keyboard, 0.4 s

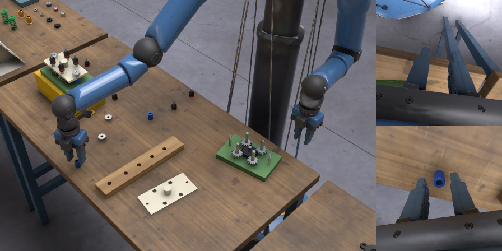R -372 1173 1099, 1 100 0, 95 0 -32, 34. L 391 1158 1181, 0 100 0, 72 0 -70, 30. Base. Camera 1215, 0 68 73, 100 0 0

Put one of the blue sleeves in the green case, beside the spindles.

R> f15
